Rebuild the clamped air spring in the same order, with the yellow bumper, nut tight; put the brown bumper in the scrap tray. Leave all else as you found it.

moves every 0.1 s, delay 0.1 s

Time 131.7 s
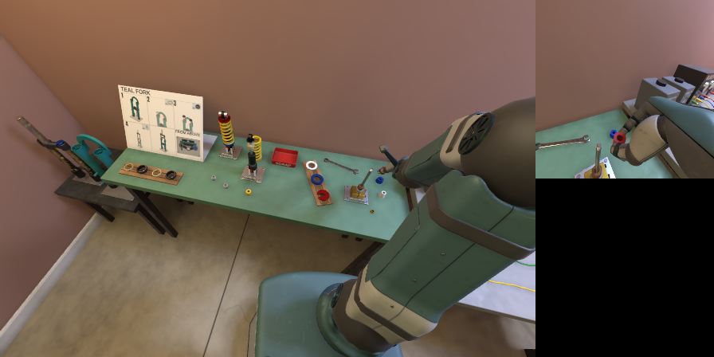C553 R608645368482587546593500538008t516530624i515561625m507545563e560532285

R530525469499510500500
R526537473499509500500
R521544478500507500500
R519546480500506499500
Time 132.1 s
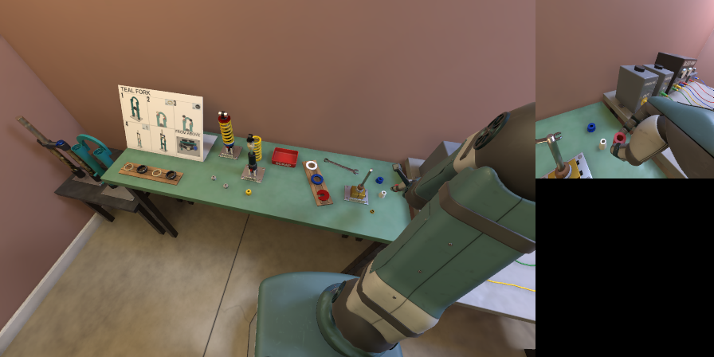C553 R618659357487587547597500526008t516530624i515561625m507545563e570537291

R519545480500506499500
R518545480500506500500
R517545481500506500500
R513544486500504500500
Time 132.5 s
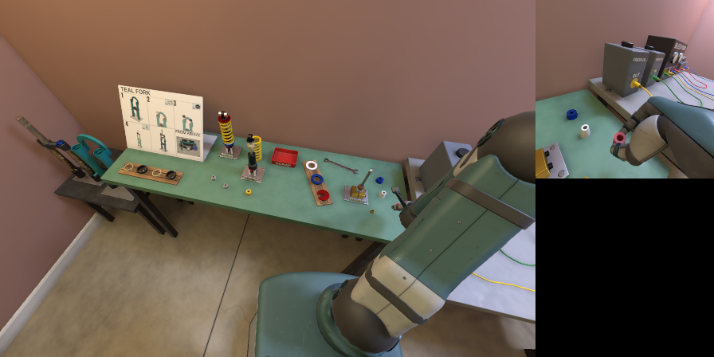C553 R626679349492587548599500517008t516530624i515561625m507545563e586549301

R508540492500503500500
R504530496
R501520498
R500510498
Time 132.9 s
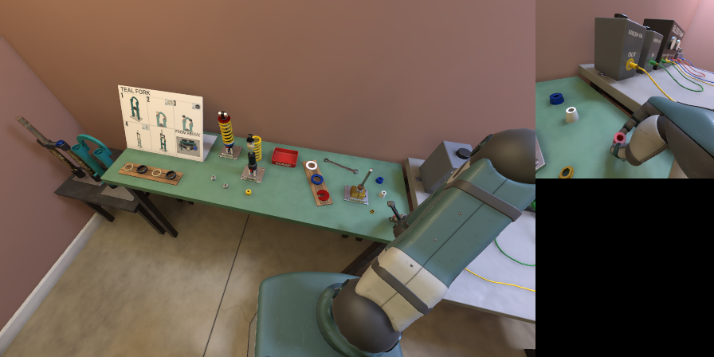C553 R628692347493587549599500515008t516530624i515561625m507545563e595561307

hold
hold
hold
Rt500508498i501492498
Rt500503499i500497499
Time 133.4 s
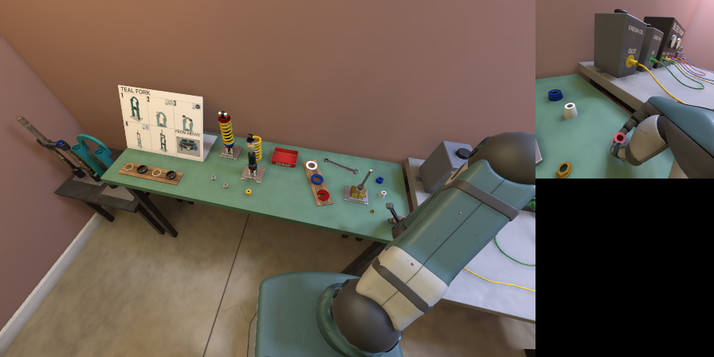C553 R628693347493587549599500514008t516530624i515561625m507545563e596561307

Rt500499500i500501500
Rt500497500i500503500
Rt500495500i500505500
Rt500486500i500515500m500499505
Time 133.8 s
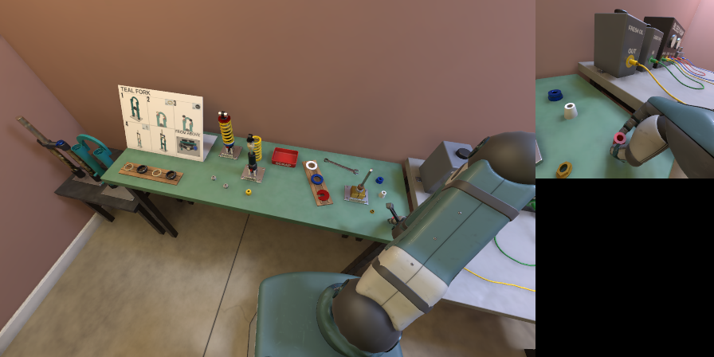C553 R628693347493587549599500514011t515528624i515563626m507545563e596561307

Rt500490500i500512500m500499504
Rt500494500m500499508
Rm499500506
Rm499500506
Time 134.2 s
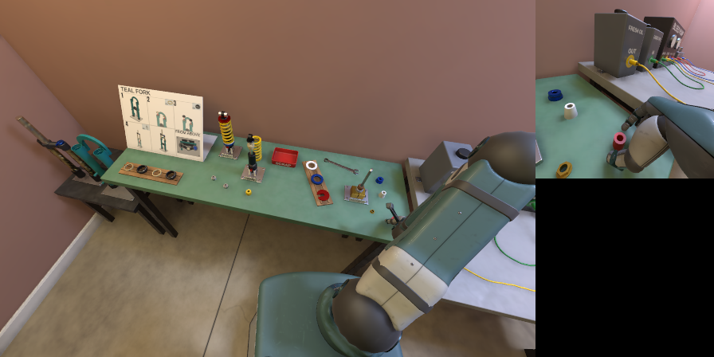C553 R628693347493587549599500514027t515518624i515576626m507543569e596561307

R500498500
R501491495500501500500m500500502
R500482492
R491476501500498500500
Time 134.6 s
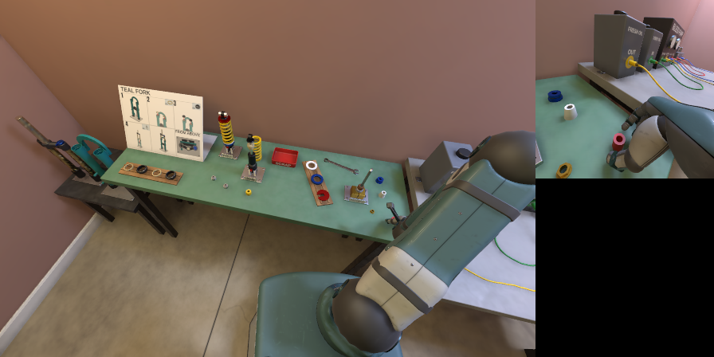C553 R628691345493587549599500514028t515517624i515576626m506544574e594558305

R481474515500494500500
R474476527500491500500
R470479534500489500500
R468482536500488500500
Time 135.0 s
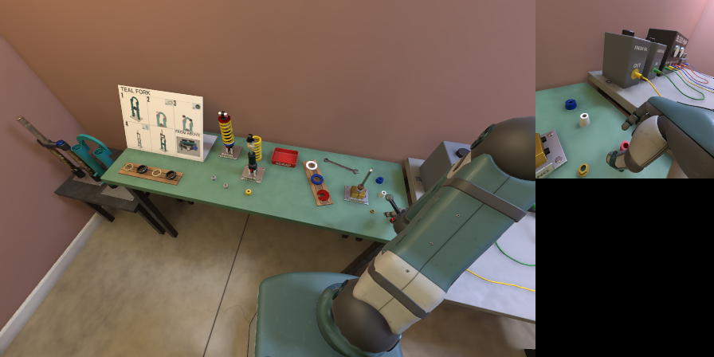C553 R620680353489587548597500523028t515518624i515576626m506544574e583549304

R467482537500488500500
R467482538500489500500
R468486537500489501500
R474501531500491501500
